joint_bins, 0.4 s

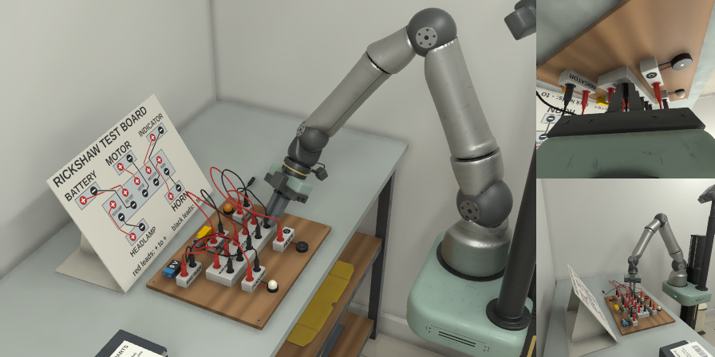R joints 21 22 25 125 53 28 -110, 499 126 55, 25 53 -81, -91 42 0, 10. Torso joints 440. Camera -100 1265 1048, 39 -73 -56, -89 -46 -2

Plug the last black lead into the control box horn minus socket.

128 129 128 127 128 129 129 56 128
